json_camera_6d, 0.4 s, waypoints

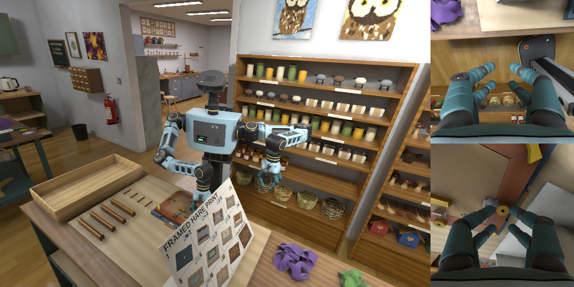R -68 342 968, -8 97 23, 98 12 -14, 22, tips 19 -19 131, 19 19 131, -19 18 131, -19 -19 131. L 254 195 966, -4 90 42, -82 -27 51, 21, tips 18 19 131, 19 -19 131, -19 -19 131, -19 19 131. Base. Camera 787, 4 -91 -42
{"right": {"position": [-0.068, 0.342, 0.968], "rotation": [0.165, -0.211, 0.963, 0.983, 0.116, -0.143], "gripper": 0.022, "thumb": [0.019, -0.019, 0.131], "index": [0.019, 0.019, 0.131], "middle": [-0.019, 0.018, 0.131], "ring": [-0.019, -0.019, 0.131]}, "left": {"position": [0.254, 0.195, 0.966], "rotation": [-0.577, 0.326, -0.749, -0.816, -0.274, 0.509], "gripper": 0.021, "thumb": [0.018, 0.019, 0.131], "index": [0.019, -0.019, 0.131], "middle": [-0.019, -0.019, 0.131], "ring": [-0.019, 0.019, 0.131]}, "base": [0.000, 0.000, 0.000]}

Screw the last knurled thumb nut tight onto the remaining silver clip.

{"right": {"position": [-0.059, 0.334, 0.965], "rotation": [-0.363, -0.210, 0.908, 0.931, -0.115, 0.346], "gripper": 0.022, "thumb": [0.019, -0.019, 0.131], "index": [0.019, 0.019, 0.131], "middle": [-0.019, 0.019, 0.131], "ring": [-0.019, -0.019, 0.131]}, "left": {"position": [0.254, 0.195, 0.966], "rotation": [-0.577, 0.326, -0.749, -0.816, -0.273, 0.510], "gripper": 0.021, "thumb": [0.018, 0.019, 0.131], "index": [0.019, -0.019, 0.131], "middle": [-0.019, -0.019, 0.131], "ring": [-0.019, 0.019, 0.131]}, "base": [0.000, 0.000, 0.000]}
